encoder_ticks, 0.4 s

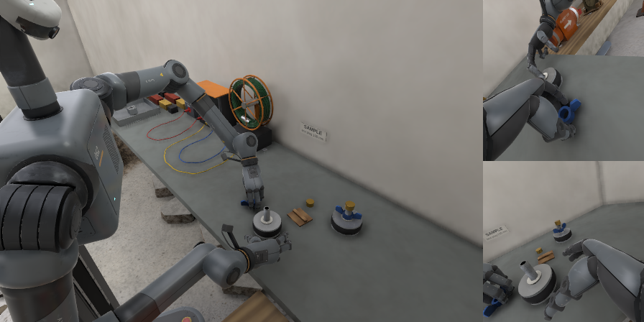R joints -18 18 -31 113 1 -25 74, 485 -59 911, 29 78 -55, 94 -35 0, 96, tips 17 -13 121, 29 106 123, 6 107 124, -13 40 66. L joints 75 57 -123 82 -11 34 65, 506 160 869, -1 0 -100, 3 100 0, 44, tips 17 -17 124, 26 -78 125, 6 -78 125, -13 -40 66. Torso joints 768. Base. Camera 286 -588 1595, 21 80 -57, 96 -29 -6
1845,2249,1695,3332,2063,1761,2888,96,17,-13,121,29,106,123,6,107,124,-13,40,66,2906,2695,653,2979,1920,2432,2789,44,17,-17,124,26,-78,125,6,-78,125,-13,-40,66,768,0,0,2048

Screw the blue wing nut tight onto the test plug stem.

1845,2249,1695,3332,2063,1761,2888,96,17,-13,122,29,106,123,6,107,125,-13,40,66,2908,2696,652,2984,1919,2430,2791,35,17,-21,123,26,-73,125,6,-73,125,-13,-40,66,768,0,0,2048
